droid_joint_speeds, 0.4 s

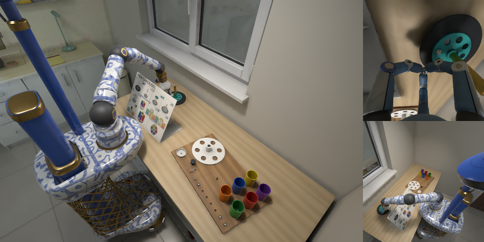R joints -50 62 -35 79 30 44 35, 577 240 800, 14 -12 -98, 90 -40 17, 10, tips 0 -11 131, 12 6 131, -13 7 132. Torso joints 537. Base. Camera -57 -713 1675, 45 56 -70, 78 -62 0

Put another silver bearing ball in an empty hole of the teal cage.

[0.13, 0.47, -0.09, -0.94, 0.01, 0.42, 0.55, 1.00, 0.000, 0.000, 0.000, 0.000, 0.000, 0.000, 0.000, 0.000, 0.000, 0.000, 0.000, 0.000, 0.000]
